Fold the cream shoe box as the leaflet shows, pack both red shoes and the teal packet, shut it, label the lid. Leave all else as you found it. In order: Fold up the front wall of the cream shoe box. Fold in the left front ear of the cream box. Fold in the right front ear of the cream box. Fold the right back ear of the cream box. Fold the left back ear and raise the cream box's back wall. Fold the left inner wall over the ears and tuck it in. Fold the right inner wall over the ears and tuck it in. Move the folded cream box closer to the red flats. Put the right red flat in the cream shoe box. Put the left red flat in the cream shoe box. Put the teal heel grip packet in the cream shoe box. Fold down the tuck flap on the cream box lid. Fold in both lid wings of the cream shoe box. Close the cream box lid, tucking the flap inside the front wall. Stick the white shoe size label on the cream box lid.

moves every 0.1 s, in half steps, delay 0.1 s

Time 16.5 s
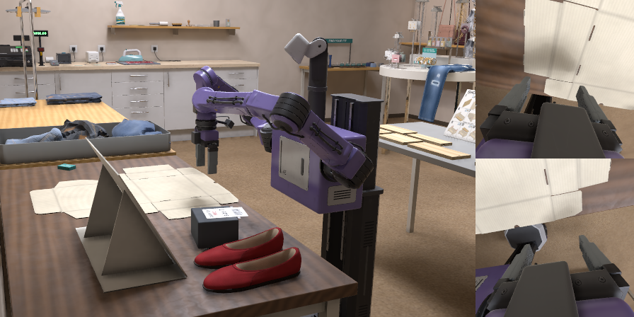C514 R468610780500600500459500591094e517597834 L475619684500600500459500591094e535562626

hold
R500496500 L500496500
R500484500e500484500 L500484500e500484500
R500468500e500468500 L500468500e500468500
R500450500e500452500 L500450500e500452500
R502438499e497448499 L502438499e503444501
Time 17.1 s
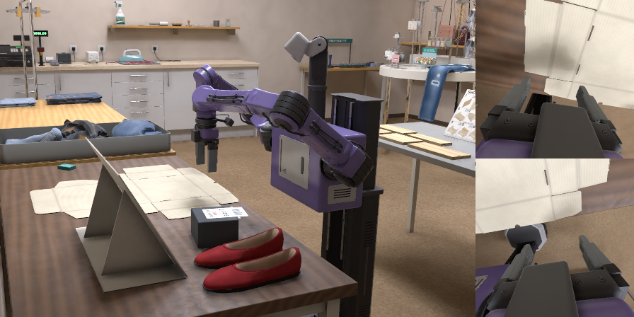C514 R468607780500600500459500591094e517595834 L475616684500600500459500591094e536560626

R502432499e497446499 L502434499e503442501
R500436500e500446500 L500436500e503440501
R500438500e500446500 L500440500e501442502
R500442500e500444500 L500444500e500444500
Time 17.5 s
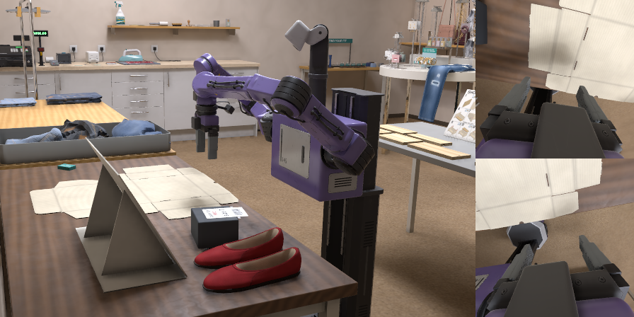C514 R468597780499600500459500591094e517585834 L475606684500600500459500591094e536550626

R499442498e500444500 L500444500e500444500
R499442498e500444500 L500444500e500444500
R499444498e500444500 L500446500e500444500
R500454500e503444501 L500454500e499446498
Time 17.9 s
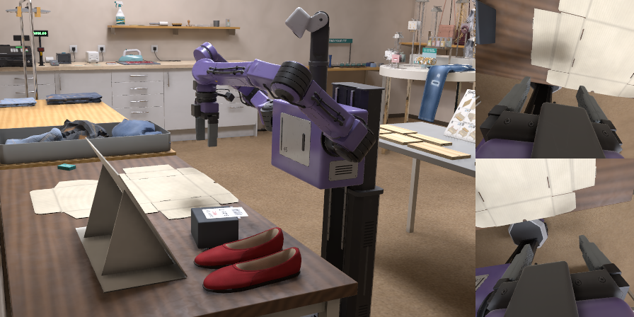C514 R468587780499600500459500591094e517575834 L475596684500600500459500591094e536540626

R500468500e503460501 L502470499e498462496
hold
hold
hold
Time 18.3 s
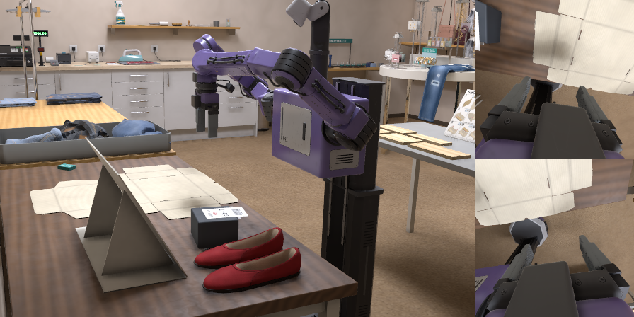C514 R468580780500600500459500591094e517568834 L475590684500600500459500591094e535533626

hold
B496500502
B487500507
B477500514
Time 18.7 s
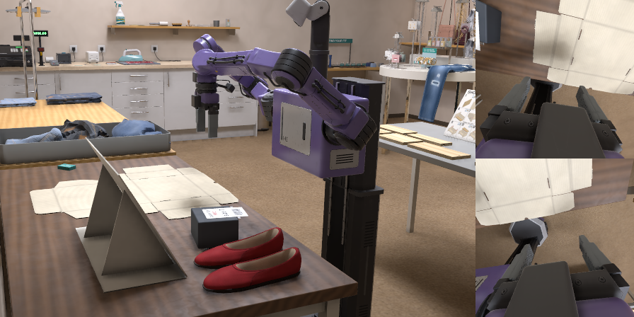C514 R468581780500600500458500591094e517568834 L476590684500600500458500591094e536533626

B467499520
B458499524
R504498500 B449499528
B442498531
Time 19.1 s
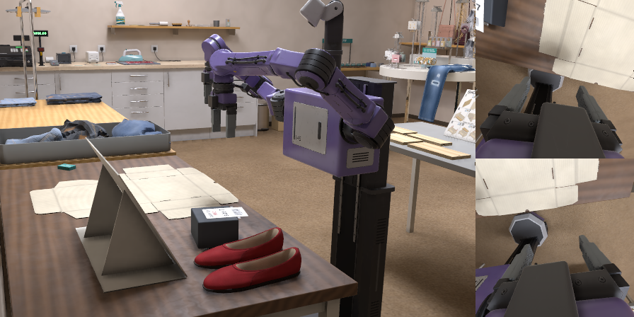C514 R478580780500600500453500588094e523568836 L491590685500600500453500588094e552533629

R503500501 L503498501 B437498536
B433498537
B430498538
B428497541
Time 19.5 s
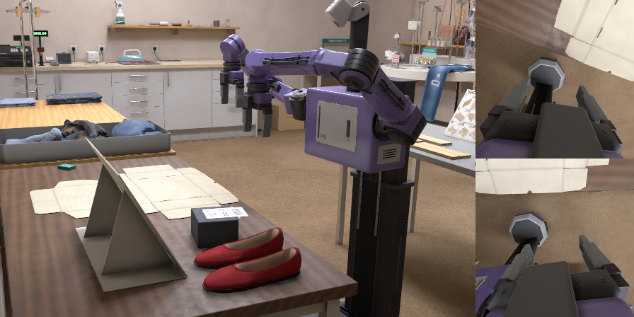C514 R496580782500600500444500583094e534568842 L519590688500600500444500583094e583533639

B429497541
B431497538
B434498535
B438498533
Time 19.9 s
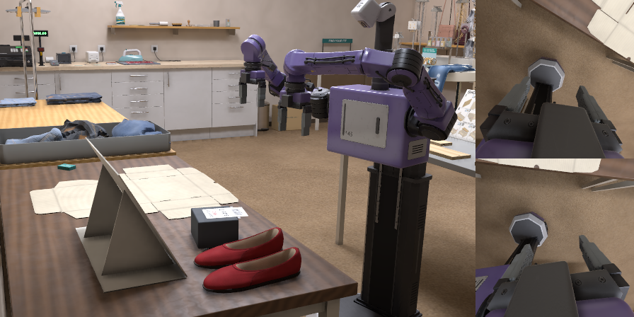C514 R515580785500600500435500576094e545568850 L549589695500600500435500576094e619533654

B445498530
B452499527
B461499521
B470499517
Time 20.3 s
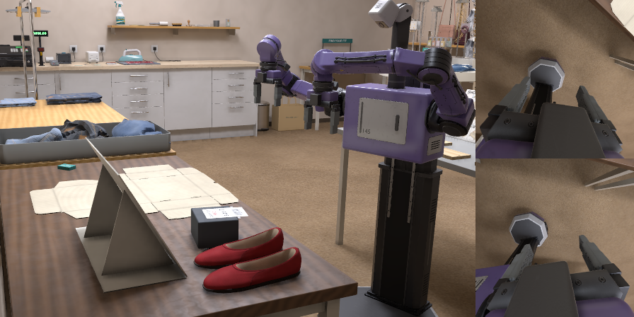C514 R529580791500600500429500570094e554568857 L570589703500600500429500570094e645533669

R497500499 B480499512
L496502497 B490500504
B501500496
B513499486
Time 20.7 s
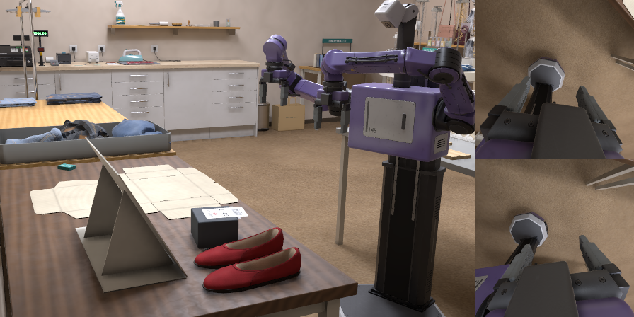C514 R534580792500600500427500568094e558568861 L577589706500600500427500568094e655533676

B526499473
R495502498 L495502498 B538498462
L493502499 B547498452
R496502500 B555497441
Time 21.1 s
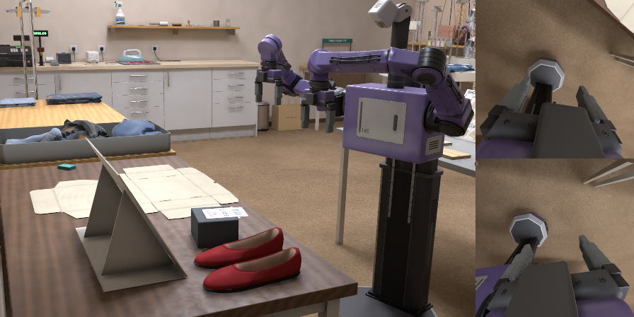C514 R528580796499600500433500575094e558568861 L563589706500600500433500575094e641533670

B562496434
B567496428
B568495426
R498502501 B567495426
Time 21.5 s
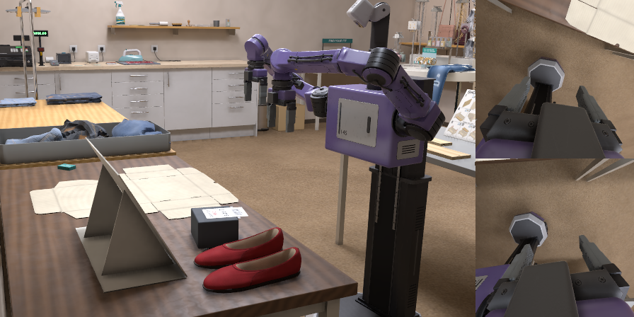C514 R516580803500600500447500585094e558568862 L535589708500600500447500585094e603533658

B565496429
B560496437
B552497442
B543498452
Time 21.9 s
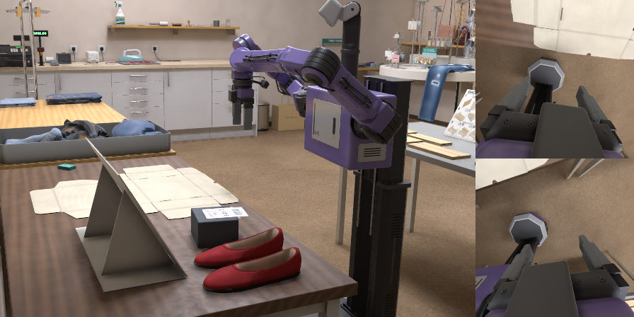C514 R503581815500600500468500595094e558568863 L500590719500600500468500595094e559533654

R504498500 B532498466
B521499477
hold
R504498498 L505498497
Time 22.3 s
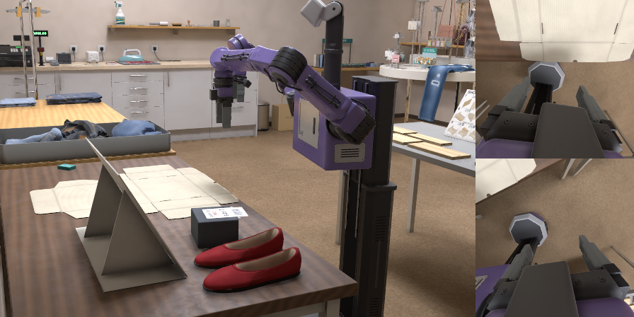C514 R499581820500600500476500597094e558568864 L487590725500600500476500597094e536533656

hold
R502498499
hold
hold
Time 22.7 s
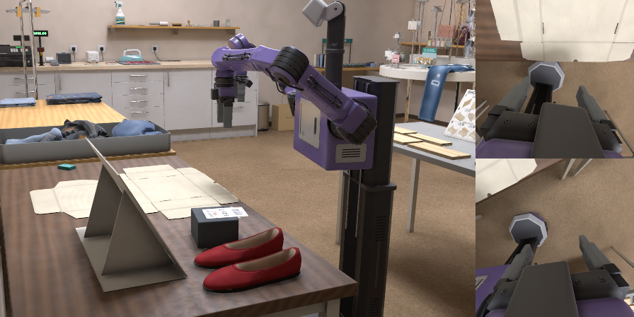C514 R499580820500600500476500597094e557568863 L488589724500600500476500597094e536533656

hold
hold
hold
hold
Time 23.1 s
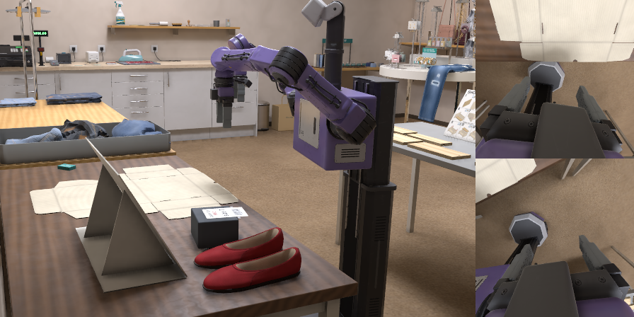C514 R499580820500600500477500597094e558568864 L488590725500600500477500597094e536533656

hold
hold
L499502503501498502500
L496506506502496504500
L493512512501494506500
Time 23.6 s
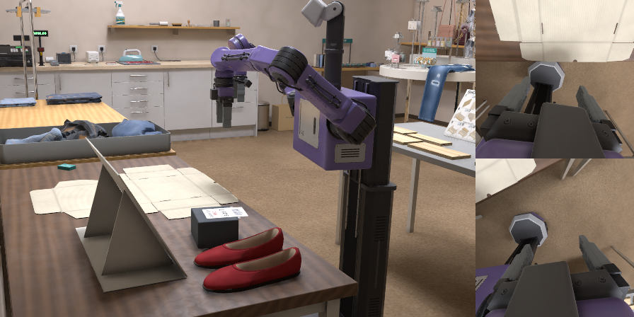C514 R499580820500600500477500597094e558568864 L488590725500600500476500597094e536533656

L489516519502490508500e488514503
L486522527503488512500e484518503
L482526536507484514500e482524504
L481528543511482519500e480526505
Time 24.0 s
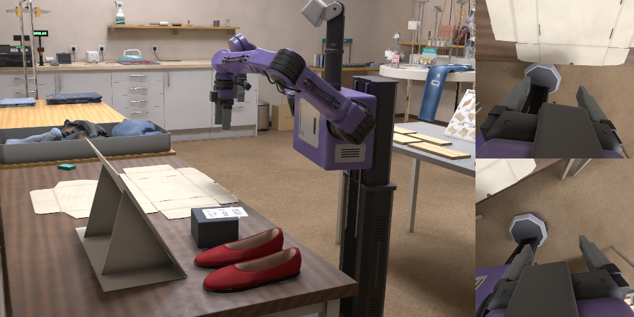C514 R499580820500600500477500597094e558568864 L486592727496600501473498596094e534535657

L479530552515480522500e478530506
L477530562518478524500e476532509
L476530576524478526500e475536512
L476526589531478527500e474538515
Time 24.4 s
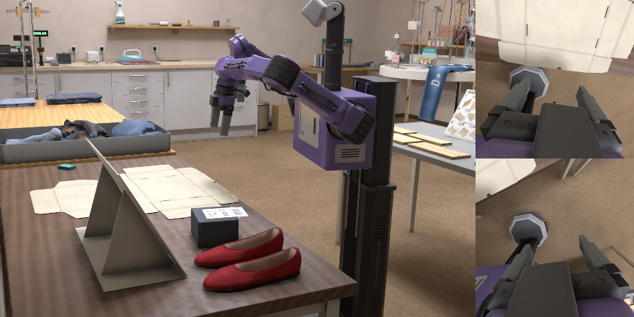C514 R499580820500600500477500597094e558568864 L482597736483598507462487591094e530539658

L476524603537482531500e475540517
L477520618543490539500
L480518629544506550500
L486512633538530560500e488514535
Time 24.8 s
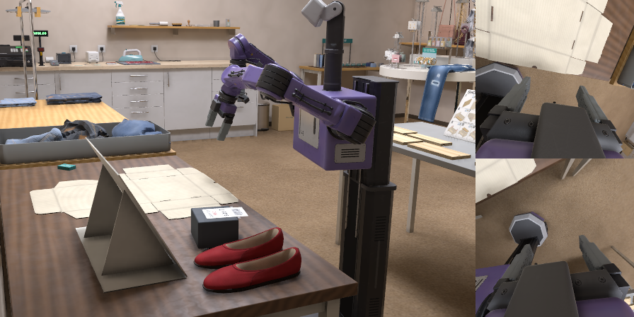C514 R499580820500600500477500597094e558568864 L478601750467592520456466583094e526546662

L497510623526552567500e499492538
L512508612512572572500e509474538
L532506600503586572500e515468535
L558502592503594565500e516468528
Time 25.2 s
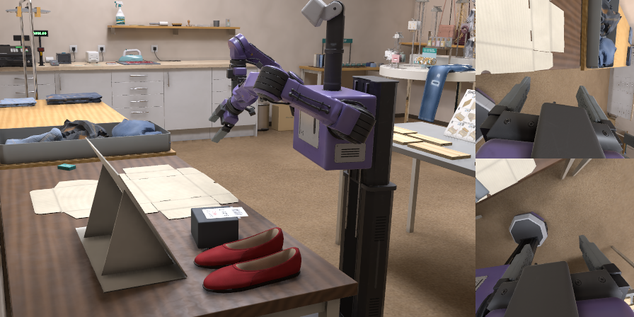C514 R499580820500600500477500597094e558568864 L476604774444567549495438579094e525546668

L588496586504598554500e515472522
L620492578507600537500e511480513
L647490565505602520500e507488505
L664496541498600505500e504494500
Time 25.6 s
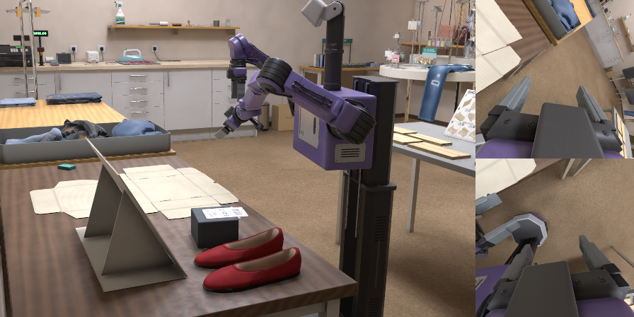C514 R499580820500600500477500597094e558568864 L489603790460548578556445562094e528541673

L667506511486596498500e500500496
L656520478473588495500e498504492
L632538447457580498500e497506493
L601554418444568503500e495508494
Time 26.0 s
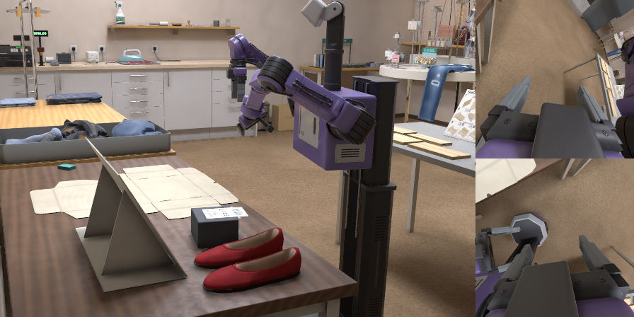C514 R499580820500600500477500597094e558568864 L517604794508552585581447525094e528541672

L564566398435554512500e494510492
L529568386429540519500e494512492
L498564381428526526500e492514493
L473554380429514532500e493514495
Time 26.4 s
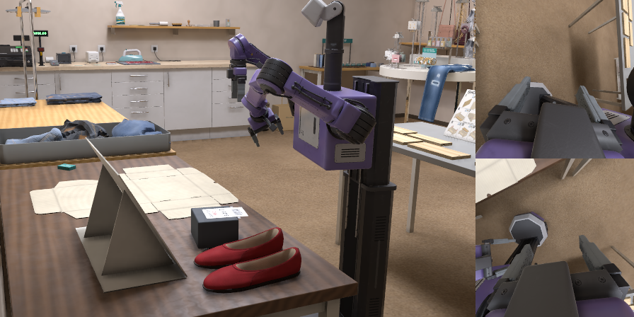C514 R499580820500600500477500597094e558568864 L531612782530574560588455512094e527542671

L453542385431504537500e490516494
L440530394438498541500e491518495
L432514404444492545500e491518495
L426502416454486547500e493518495
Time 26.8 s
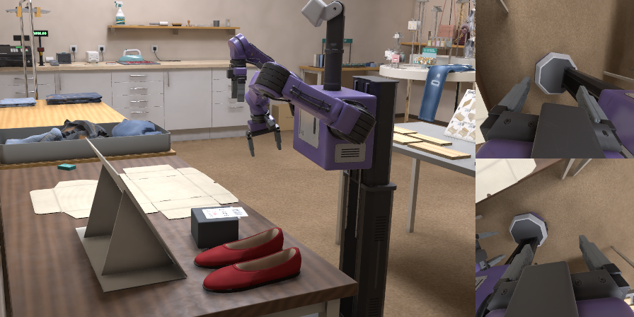C514 R499580820500600500477500597094e558568864 L525622760515597519596482519094e526545669

L426492429461484548500e493516495
L428484439470482548500e494516496
L434478450475484545500e494514496
L438474459481484543500e494514496
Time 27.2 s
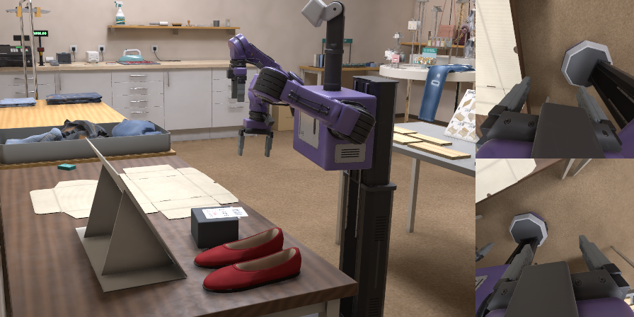C514 R499580820500600500477500597094e558568864 L513621747487599495595514528094e524548668

L445472469485486538500e495512498
L455474475490488534500e496510500
L464478482493490528500e496508497
L473482486496494520500e498506496
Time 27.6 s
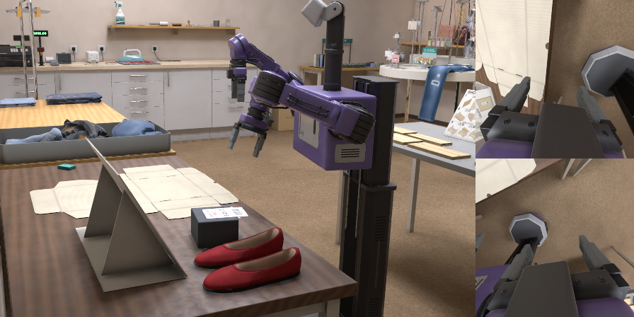C514 R499580820500600500477500597094e558568864 L504618741468593485587536533094e523551667

L483486493497496512500e499504498
L491492495499498507500
hold
hold
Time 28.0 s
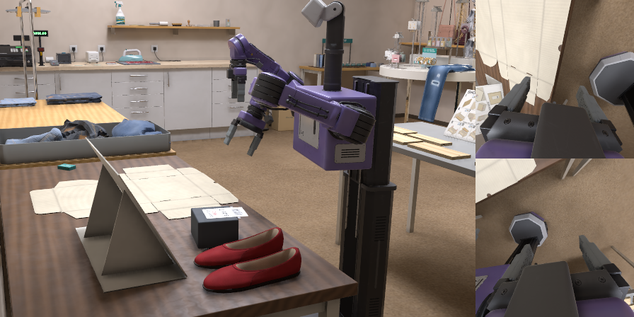C514 R499580820500600500477500597094e558568864 L500614739458589481581546536094e523552667

hold
R473508486489486496500 L502510499500500500460
R446520471476472492500 L502518499500500500460
R415534452465458488500 L500526500500500500460
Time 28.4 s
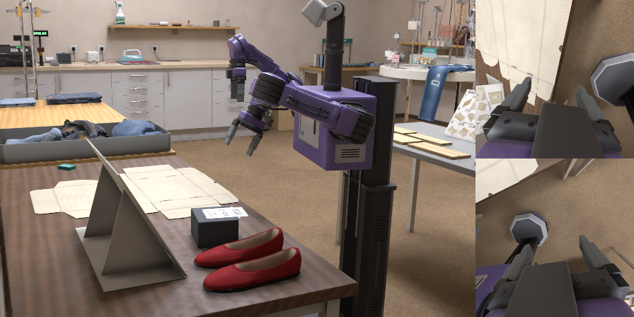C514 R498581819501600497473503596094e557568864 L500615739457588481581547536074e523552667

R398544436460452486500 L498528501500500500460
R391550421461448488500 L498528501500500500460
R390556411463446491500e389522458 L502526499500500500480
R393562403466448494500e392516452 L502526499e493518503
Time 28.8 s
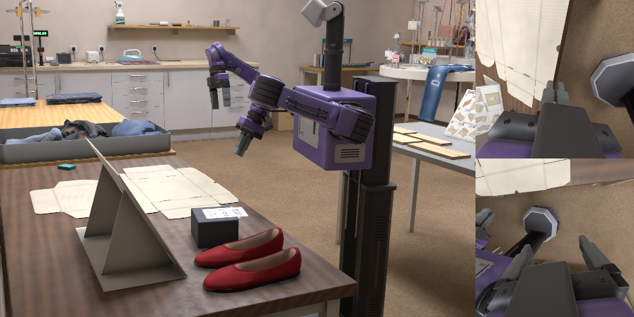C514 R480588809513596476449527582094e539575861 L500620739457588481581547536000e522553667

R397568396470448497500 L502526499e493520499
R402572389474450501500 L500528500e494522501
R406578383478450504500 L499526498e495516504
R412582378484452508500 L499526498e495518503
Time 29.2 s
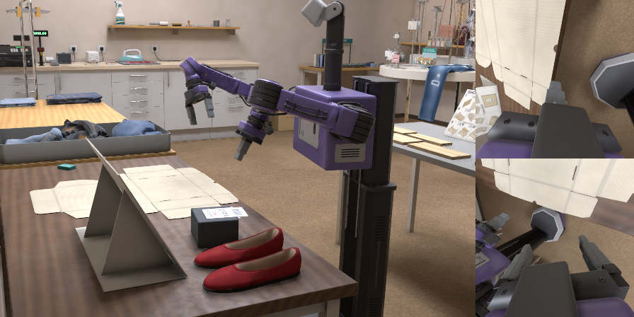C514 R463600791525591466428541556094e520578851 L500624739457588481581547536000e521556668

R420586376487452511500 L502526499
R427588375492452515500e418540391 L502526499
R430590378495450518500e429532385 L502526499
R435588383500448522500e439534378 L500526500
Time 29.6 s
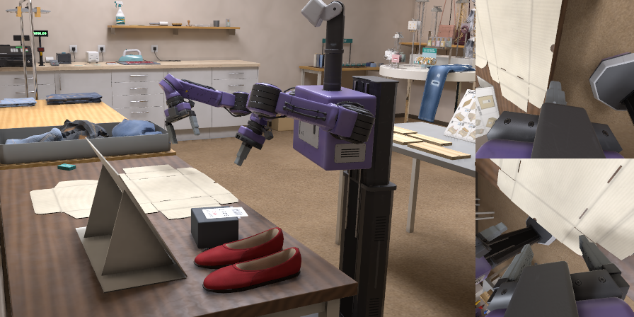C514 R450613773530589467415541533094e503586834 L500628739457588481581547536000e520559668

R437586388504448527500 L500524500
R438582394508446531500 L500526500
R437574402513444536500 L502526499
R436564409516440539500 L502526499
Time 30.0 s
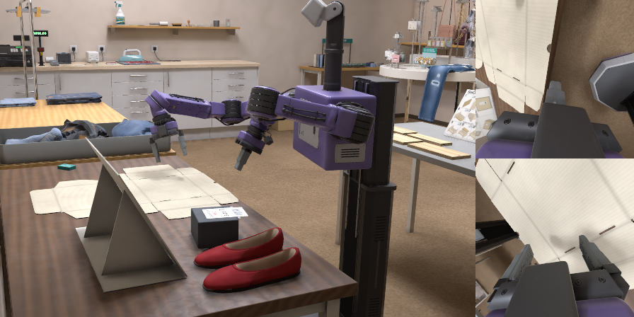C514 R438629752525594479403526501094e493591812 L500633739457588481581547536000e520562669

R436552418518438542500 L502526499
R440534431520442541500e496502400 L502526499
R448520447519452535500e503500419 L500524500
R465508468514470524500e502498448 L501516502
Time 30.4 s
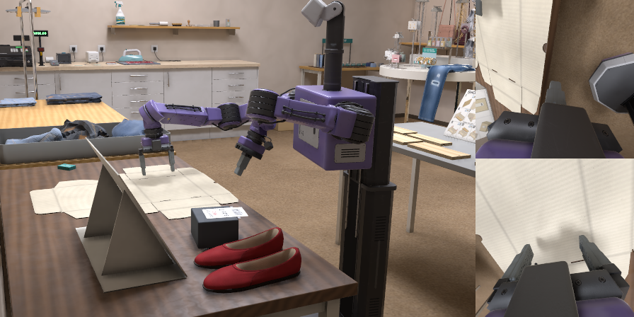C514 R428637740510599494404508472094e490592792 L500637739457588481580547536000e519564670

R481504485506484513500
L500502500
hold
hold
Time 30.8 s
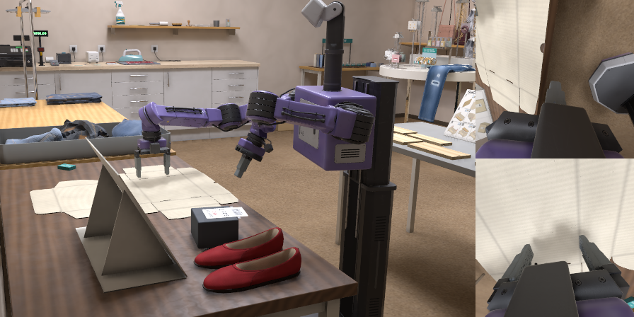C514 R424638735500600500409501459094e491592785 L500640739457588481581547536000e519565670

R500526500500502500500 L500500500
R501550497
R502560499500502500500 L500502500
R499548498 L498502501
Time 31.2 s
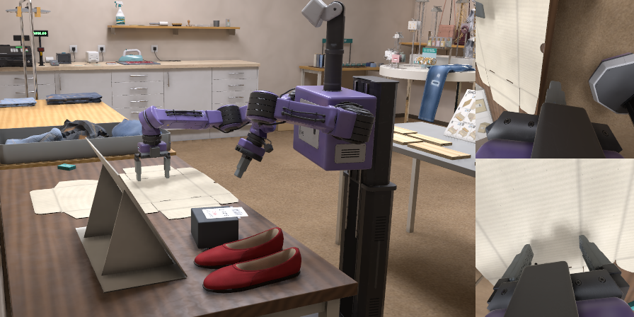C514 R424643735501600500409501460094e491593785 L500640739457588481581547536000e519565670

R500532500
R503522501 L501502502
R517518507
R532518516e507532552 L498504501499498498500
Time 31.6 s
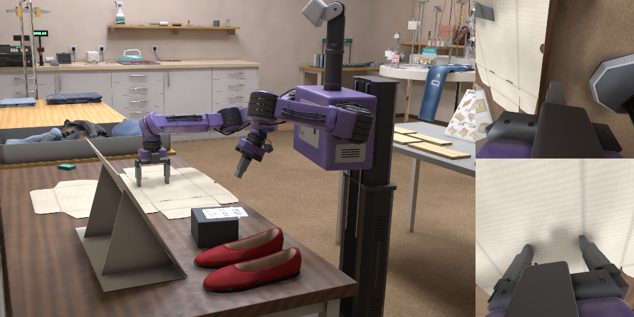C514 R424647735500600500408500460093e491595784 L500640739457588481580547536000e519565670

R546518522e510538571
R550518525500498500500e511538570
R536518520 L498502501
hold
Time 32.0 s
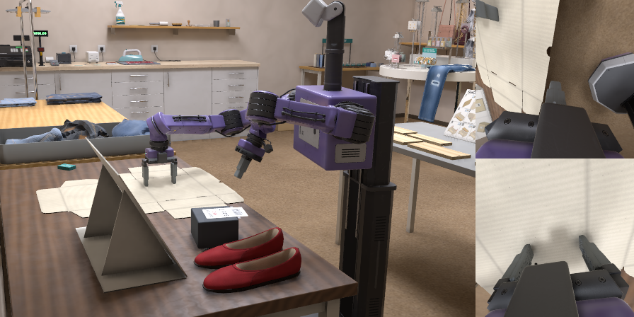C514 R431648738500600500409500459093e492599793 L500640739458588480580547536000e519565671

R507518505
hold
hold
hold
hold
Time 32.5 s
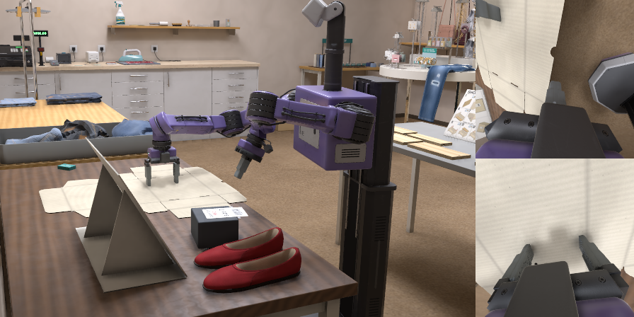C514 R432648739500600500409500459093e493600796 L500640739458588480580547536000e519565671

hold
L496500502
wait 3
L488530499500502500500e496528495
L476560496e494546496
L472578492500502500500e493560495
L473570491
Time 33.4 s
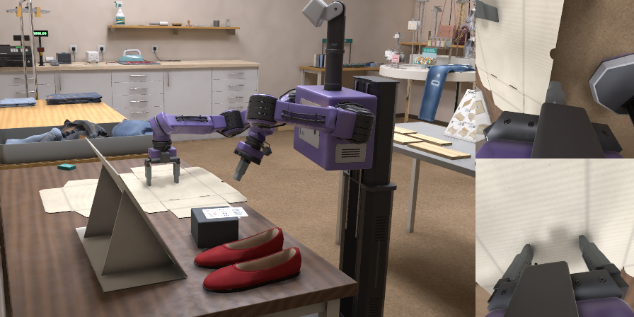C514 R432647739500600500409500459093e493600796 L498644739457588481581547536000e518569670

L479538493
L483508493
L485476496
L487456495
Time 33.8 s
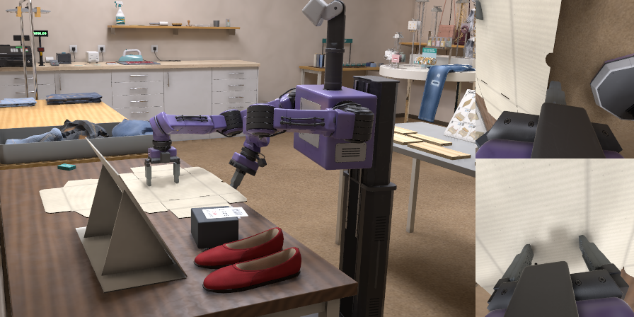C514 R432648739500600500409500459093e493600796 L494653738457588481581547535000e518575670

L482444495e503474483
L473438491
L464438486
L453438481
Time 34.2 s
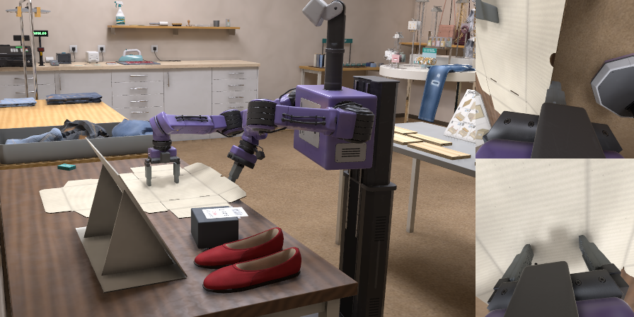C514 R432648739500600500409500459093e493600796 L493645737458589481581546536000e518571667

L442446477e506484471
L434456474
L428470470
L424482468
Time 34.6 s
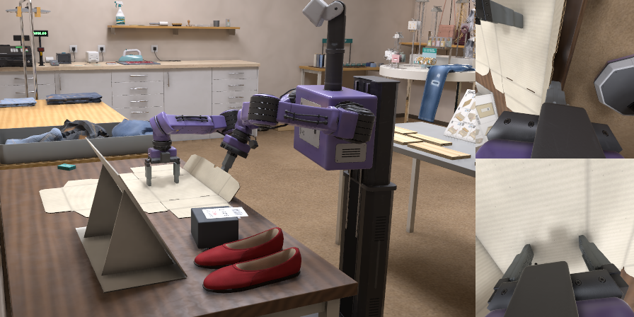C514 R432648739500600500409500459093e493600796 L486635734458589481581546536000e519567663

L423496468e501516479
L422510467e499530480
L424518468
L427522468
